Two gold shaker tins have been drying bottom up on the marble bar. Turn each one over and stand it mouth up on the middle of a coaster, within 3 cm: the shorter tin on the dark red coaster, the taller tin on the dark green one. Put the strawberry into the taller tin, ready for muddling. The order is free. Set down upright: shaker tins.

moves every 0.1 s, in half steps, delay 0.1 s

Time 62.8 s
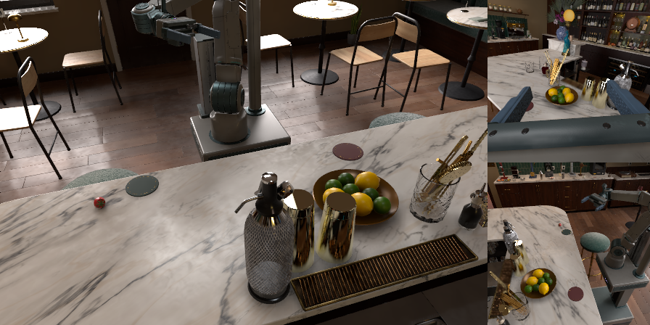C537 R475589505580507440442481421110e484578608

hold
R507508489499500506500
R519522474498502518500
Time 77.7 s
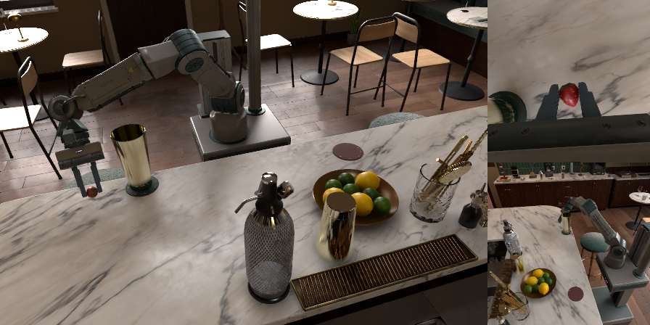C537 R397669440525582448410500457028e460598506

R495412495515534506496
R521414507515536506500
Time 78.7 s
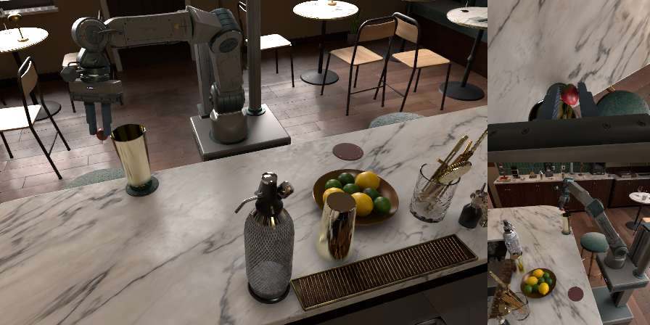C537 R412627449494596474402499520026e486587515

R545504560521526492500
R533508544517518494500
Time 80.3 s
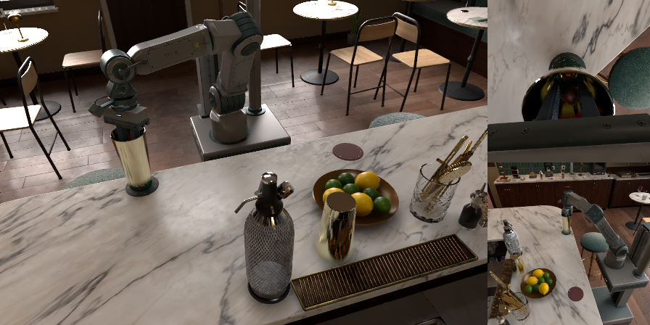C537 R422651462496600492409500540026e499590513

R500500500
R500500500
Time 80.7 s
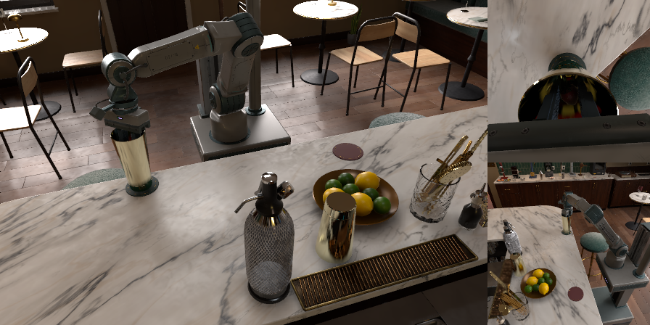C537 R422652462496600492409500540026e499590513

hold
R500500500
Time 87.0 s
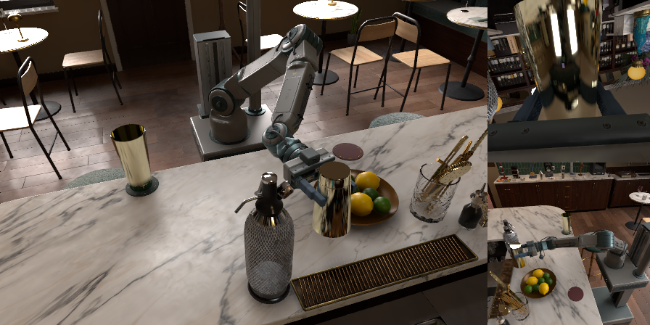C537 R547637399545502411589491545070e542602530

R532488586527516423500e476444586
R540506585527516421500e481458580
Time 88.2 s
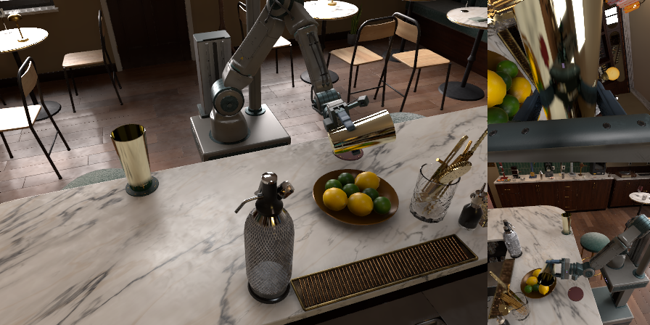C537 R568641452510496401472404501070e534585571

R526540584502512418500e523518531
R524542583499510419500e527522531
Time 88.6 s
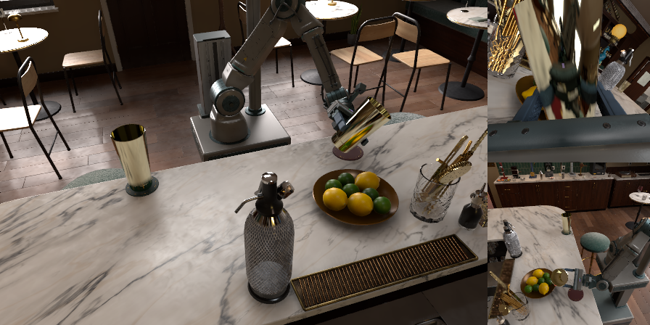C537 R575651473498496400417444504070e538588578

R516544570494508431500
R514534556494506445500
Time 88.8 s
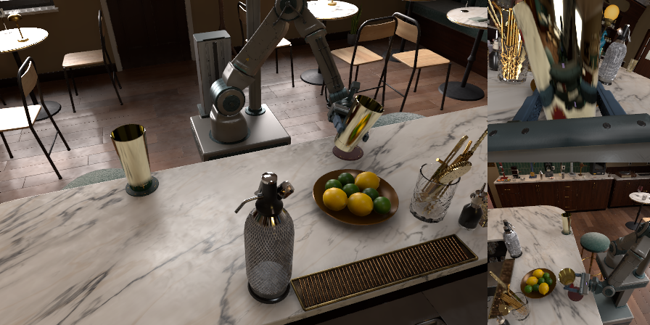C537 R576655480494496400408463507070e541590582

R509524541496506461500
R504512521498504480500
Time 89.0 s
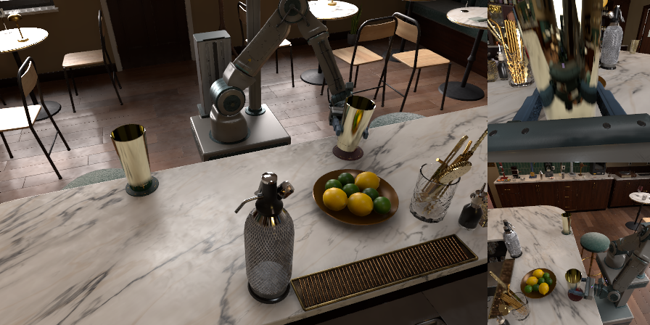C537 R578660489489496401401490511070e544593584

hold
hold
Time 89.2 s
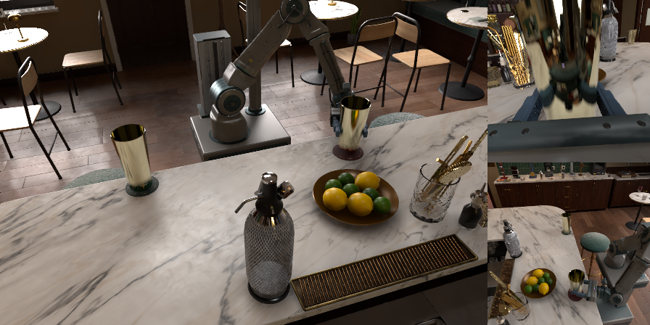C537 R578661491487497401401499513070e544594586

hold
R500510500
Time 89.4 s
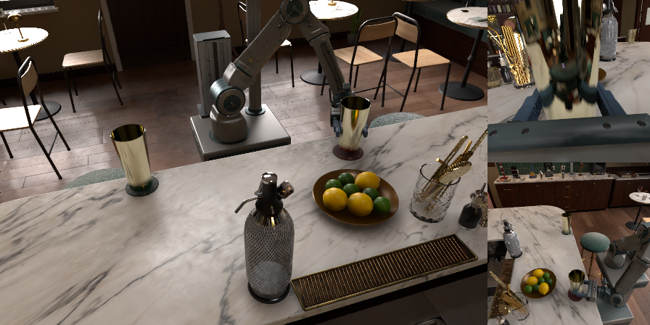C537 R578661491487497401401499513070e545594586

R500520502
R500522502
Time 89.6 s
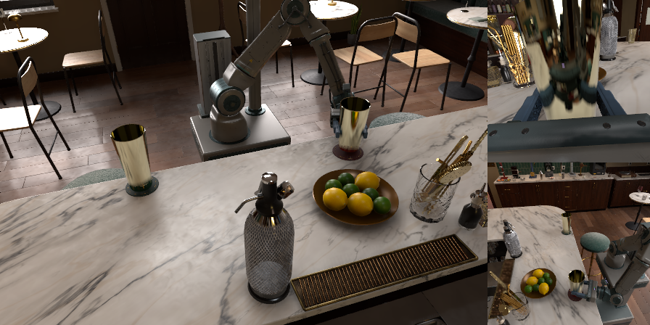C537 R578663491487497401401500513070e545595586

R498518500
R498512500
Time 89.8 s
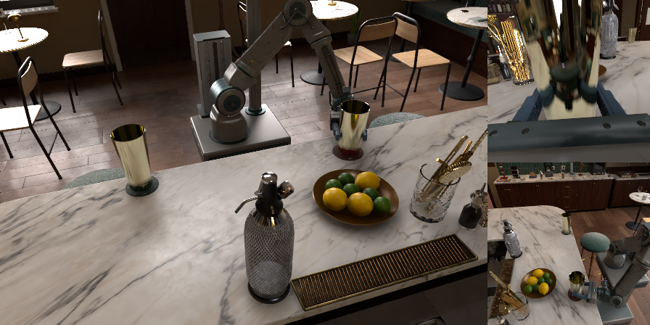C537 R578665492487496401401499513070e547596586

R500506500500500498530
hold
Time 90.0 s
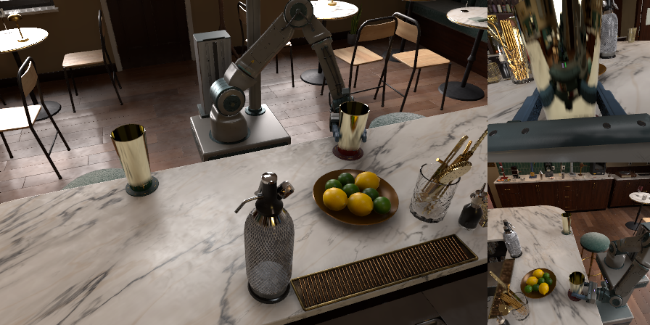C537 R578666492487496401401500513070e548597586

hold
hold
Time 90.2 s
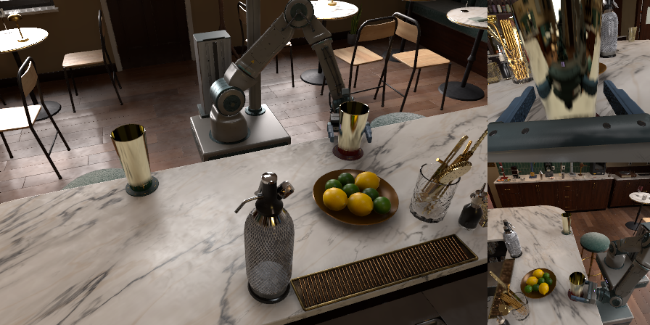C537 R578667491487496401401500513100e548597586

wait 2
R503492527
R506484555e476488529
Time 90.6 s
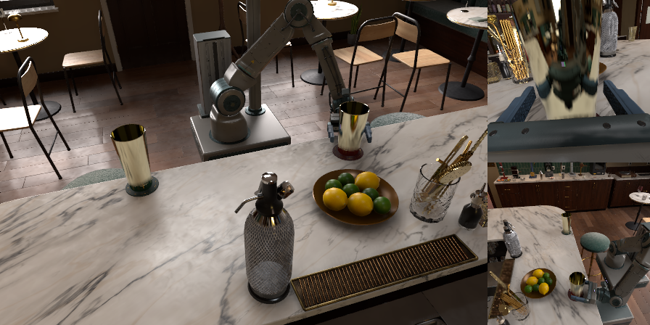C537 R578667491487497401401500513100e548597586

R509478580504500500500
R512476590508500499500
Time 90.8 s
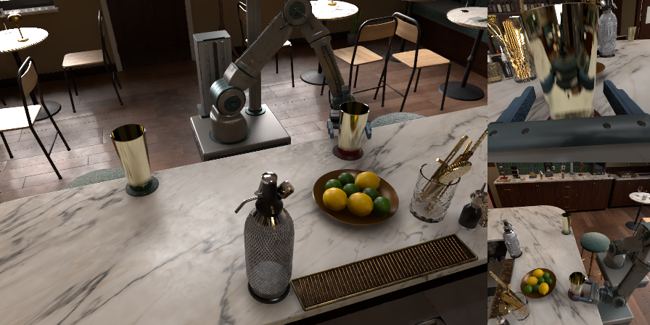C537 R579665497487497401401500513100e546596589

R511476594516500498500
R509476592525500497500
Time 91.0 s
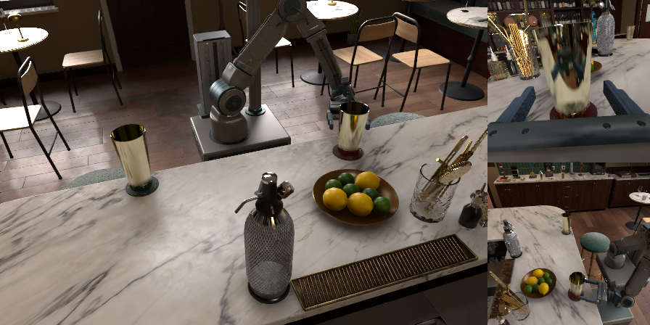C537 R580663504488499401401500512100e540593592

R507482575525500497500
R506488551518500498500
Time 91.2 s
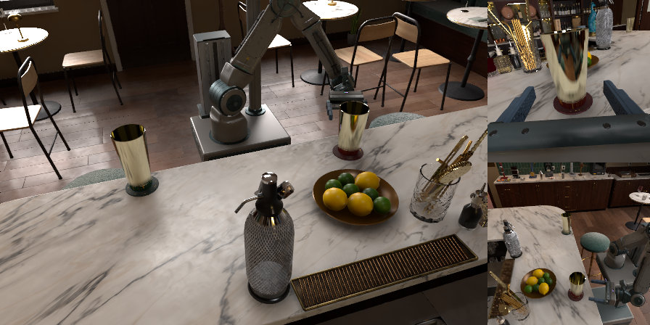C537 R581661515488506401401500512100e534588592

R505494525510500499500
hold
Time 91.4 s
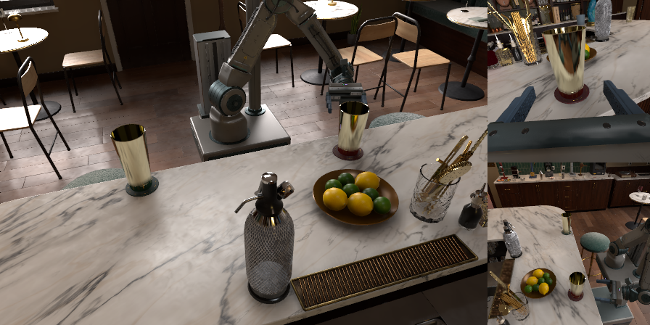C537 R582659522488515402401500512100e529585592

hold
hold
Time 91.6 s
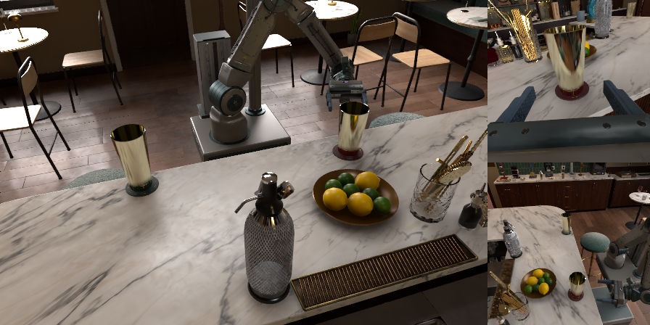C537 R582658524488517402401500512100e529584591

hold
hold
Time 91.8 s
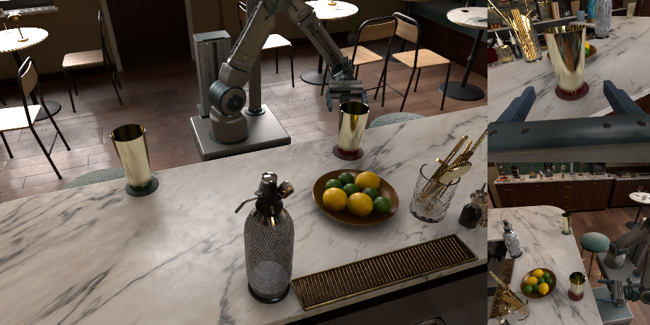C537 R582658524488517402401500512100e529584591

hold
hold
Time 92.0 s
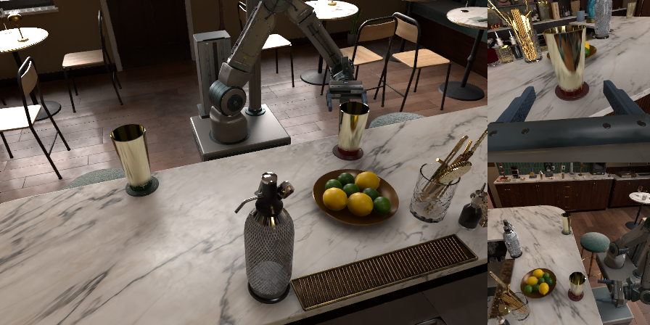C537 R582658524488517402401500512100e529584591

hold
hold
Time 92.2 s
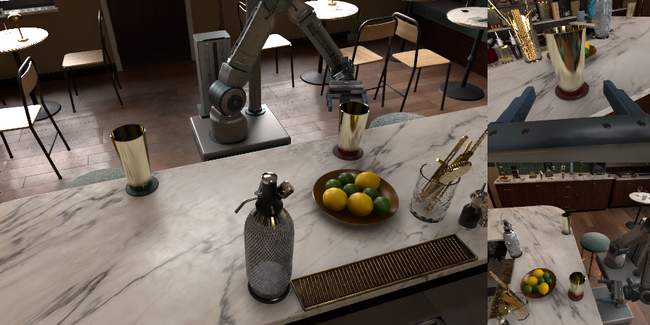C537 R582658524488517402401500512100e529585591

done
